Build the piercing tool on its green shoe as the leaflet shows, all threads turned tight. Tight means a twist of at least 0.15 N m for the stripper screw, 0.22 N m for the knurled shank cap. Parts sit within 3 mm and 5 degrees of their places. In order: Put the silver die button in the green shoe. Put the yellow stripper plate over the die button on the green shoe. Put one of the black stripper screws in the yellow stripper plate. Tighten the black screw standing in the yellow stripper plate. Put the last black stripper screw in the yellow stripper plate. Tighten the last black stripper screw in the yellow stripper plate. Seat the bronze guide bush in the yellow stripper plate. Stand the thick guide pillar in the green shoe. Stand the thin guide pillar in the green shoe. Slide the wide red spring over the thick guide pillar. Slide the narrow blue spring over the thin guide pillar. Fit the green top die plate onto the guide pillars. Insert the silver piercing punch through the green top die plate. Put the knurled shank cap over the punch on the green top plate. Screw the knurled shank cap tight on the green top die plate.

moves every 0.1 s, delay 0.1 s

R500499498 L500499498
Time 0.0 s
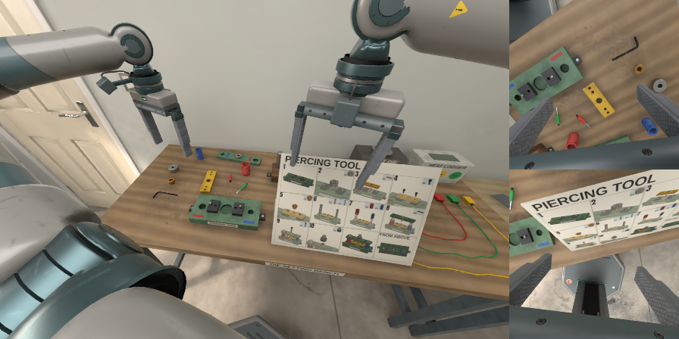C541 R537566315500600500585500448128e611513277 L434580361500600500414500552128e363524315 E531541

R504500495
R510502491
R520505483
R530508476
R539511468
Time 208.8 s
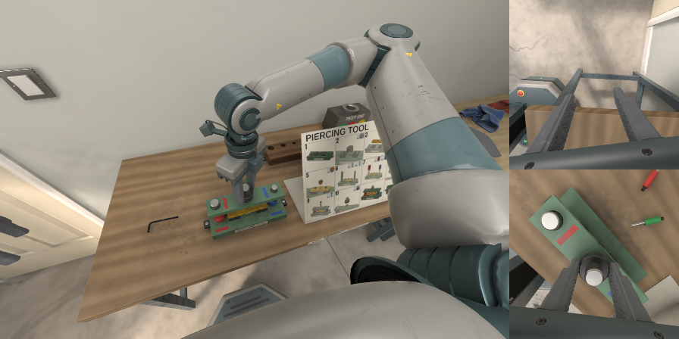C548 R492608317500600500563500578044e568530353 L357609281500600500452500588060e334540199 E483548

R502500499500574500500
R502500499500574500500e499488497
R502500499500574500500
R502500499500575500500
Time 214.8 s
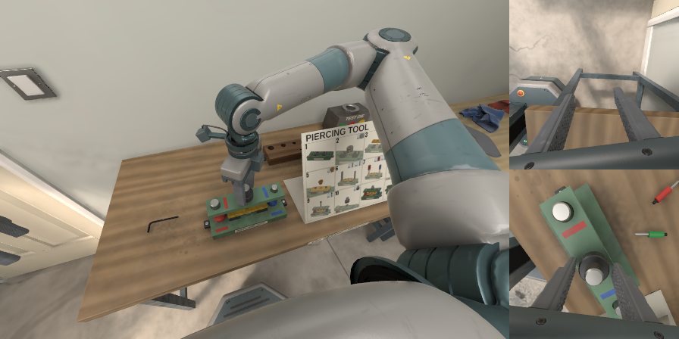C548 R492608317500600500534500594055e568532353 L357609281500600500452500588060e334540199 E483548

hold
R502500499500500500460
R502499499500500500460
R502499499500500500460
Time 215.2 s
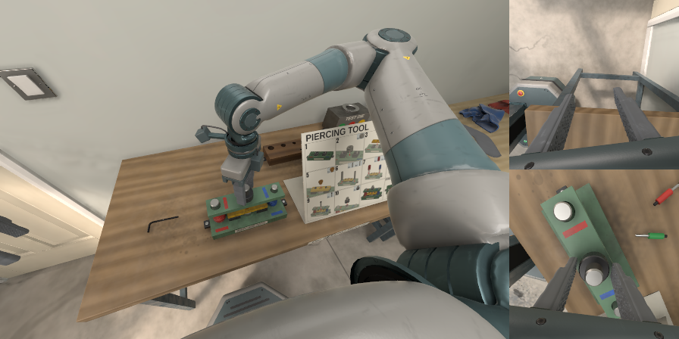C548 R492608317500600500533500594044e568532353 L357609281500600500452500588060e335540199 E483548

R502499499500500500490
R502499499500506500490
R502500499500525500490e500494499
R502500499500547500500
R502500499500564500500
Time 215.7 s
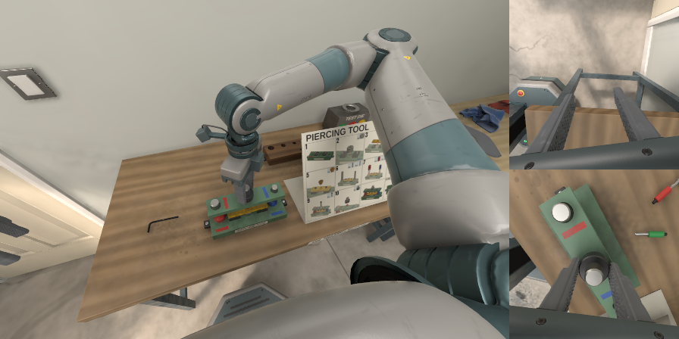C548 R492608317500600500540500592045e568532353 L357609281500600500452500588060e335540199 E483548

R502500499500571500500e499489497
R502500499500573500500
R502500499500574500500
R502500499500574500500e497487496
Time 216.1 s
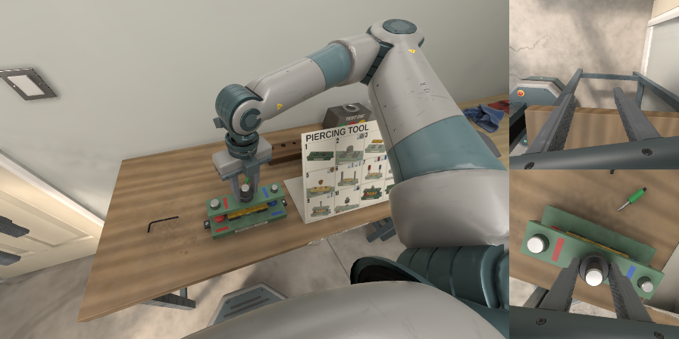C548 R492608317500600500591500542045e568528352 L357609281500600500452500588060e335540199 E483548

R502500499500574500500
R502500499500573500500
R502500499500573500500e497487496
R502500499500573500500
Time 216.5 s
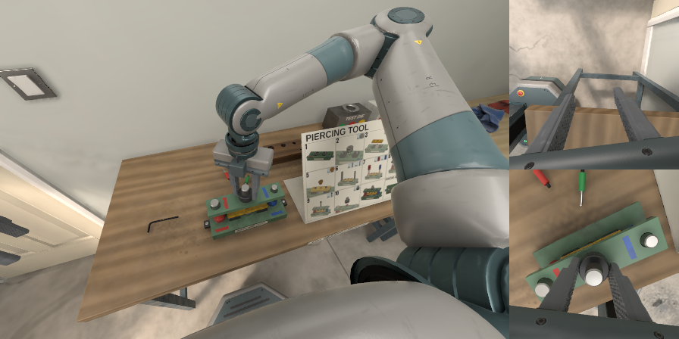C548 R492608317500600500592500461045e568524351 L357609281500600500452500588060e335540199 E483548

R502500499500573500500
R502500499500573500500e497488496
R502500499500574500500
R502500499500574500500e495483494
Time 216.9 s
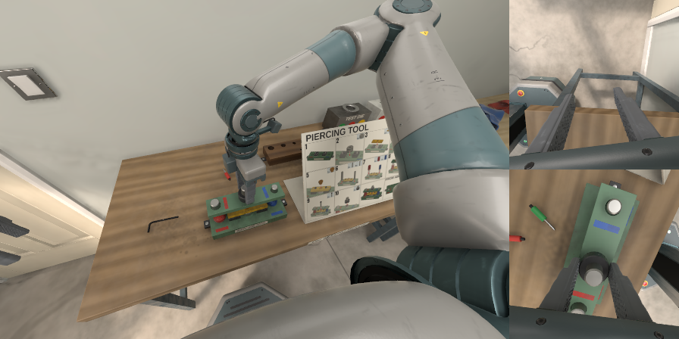C548 R492608317500600500535500406045e568520350 L357609281500600500452500588060e335540199 E483548

R501500499500574500500
R501500499500573500500
R501500499500573500500
R501500499500573500500e495486495
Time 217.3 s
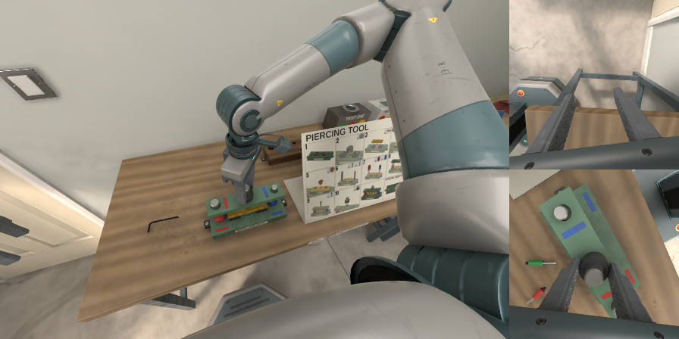C548 R492608317500600500455500411045e567515348 L357609281500600500452500588060e335540199 E483548

R501500499500573500500
R501500499500573500500e495483493
R501500499500573500500
R501500499500574500500
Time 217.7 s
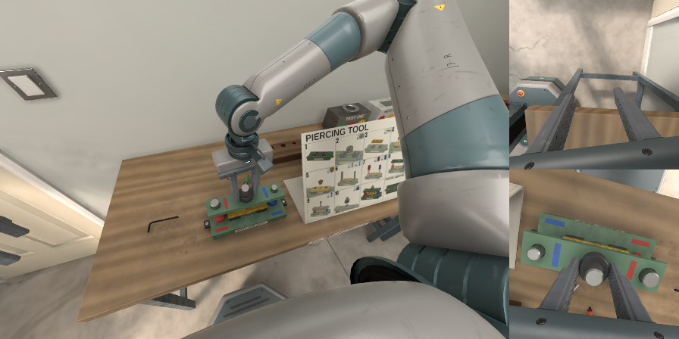C548 R492608317500600500404500472045e565510346 L357609281500600500452500588060e334540199 E483548

R501500499500568500500e494484493
R501500499500549500500
hold
hold
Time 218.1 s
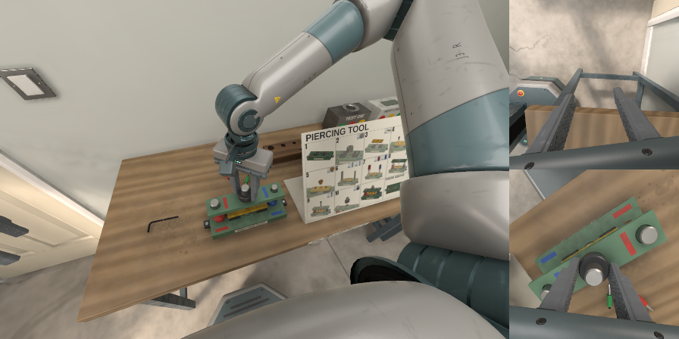C548 R492608317500600500411500545045e564505344 L357609281500600500452500588060e334540199 E483548

hold
hold
R502499500500502500540
R502499500500502500540
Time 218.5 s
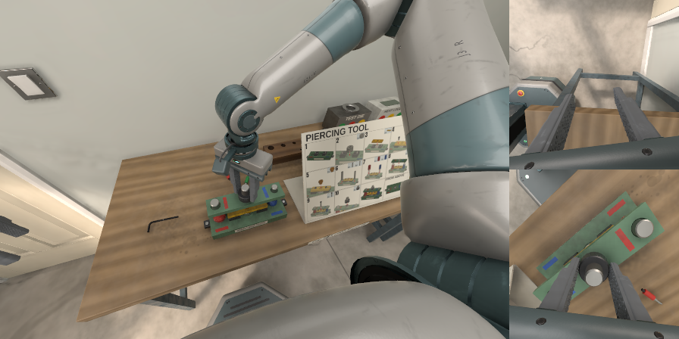C548 R492608316500600500414500552045e564504344 L357609281500600500452500588060e335540199 E483548

R501499499500501500528
R501499499
hold
R501494499
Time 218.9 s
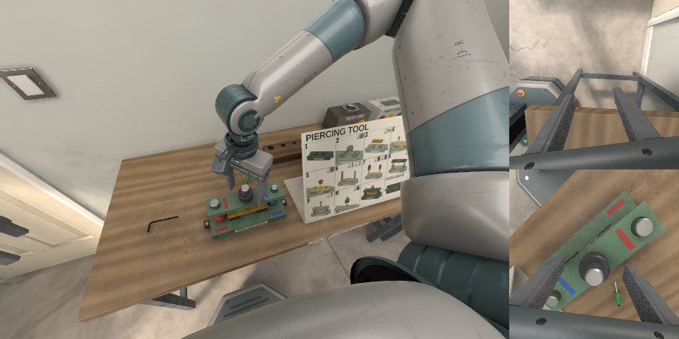C548 R492608316500600500415500553090e564504344 L357609281500600500452500588060e334540199 E483548

R501485499
R502471500
R504457500
R515451501
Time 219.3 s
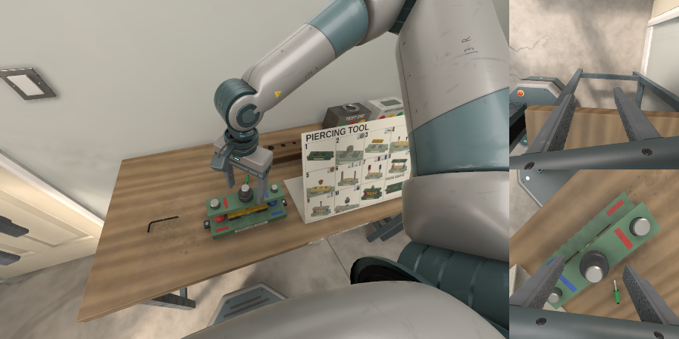C548 R492605316500600500415500553090e565502342 L357609281500600500452500588060e335540199 E483548

R530451503
R545457505
R554463506e567495477
R556467506
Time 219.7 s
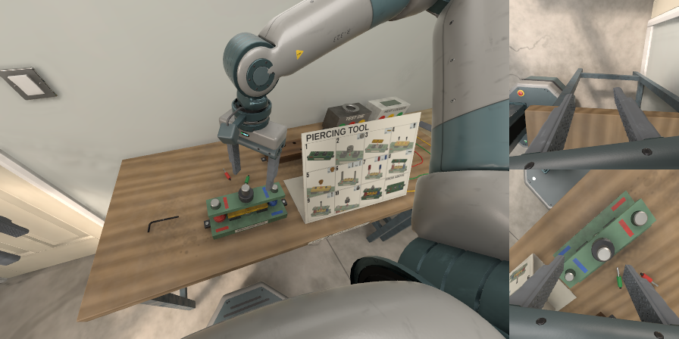C548 R499589318500600500415500553090e579496337 L357609281500600500452500588060e335540199 E483548

R554470505
R546474504
R537480503
R525487502
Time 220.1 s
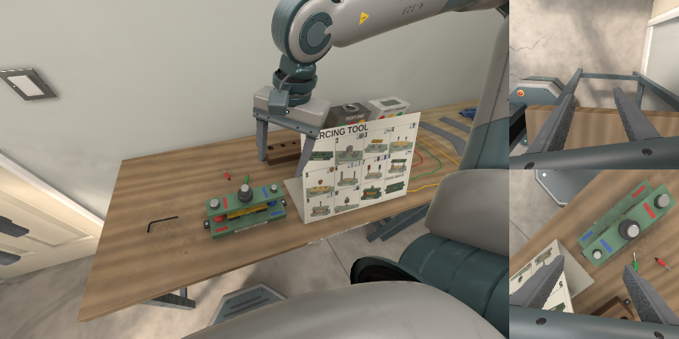C548 R516579319499600500415499553090e600497328 L357609281500600500452500588060e334540199 E483548

hold
R506497500
hold
hold
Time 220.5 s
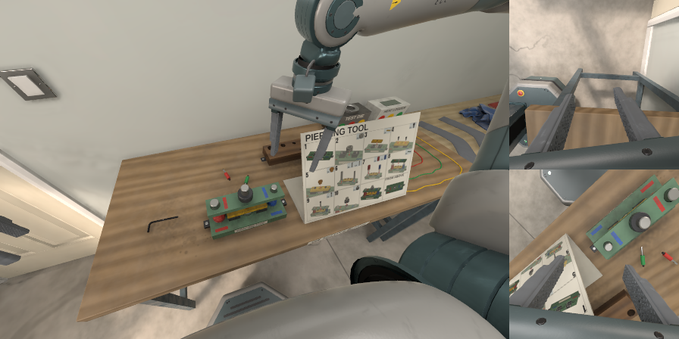C548 R522576320500600500415500553090e606499325 L357609281500600500452500588060e334540199 E483548

hold
hold
hold
hold
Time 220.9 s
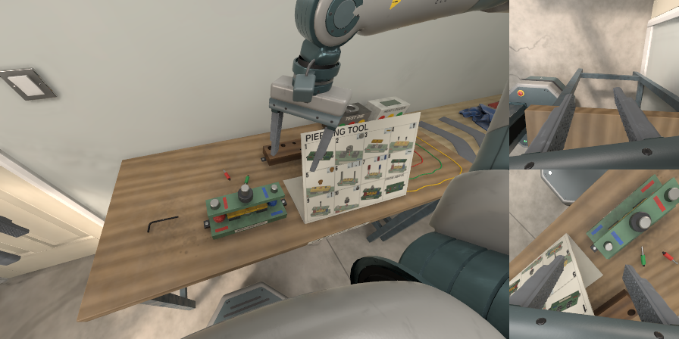C548 R522576320500600500415500553090e606499325 L357609281500600500452500588060e334540199 E483548

hold
hold
hold
hold
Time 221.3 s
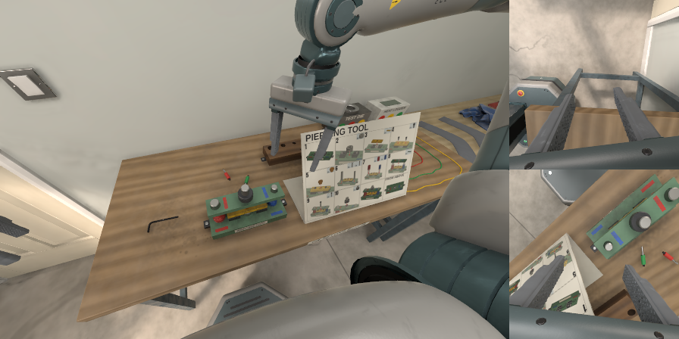C548 R522576320500600500415500553090e606499325 L357609281500600500452500588060e334540199 E483548

done
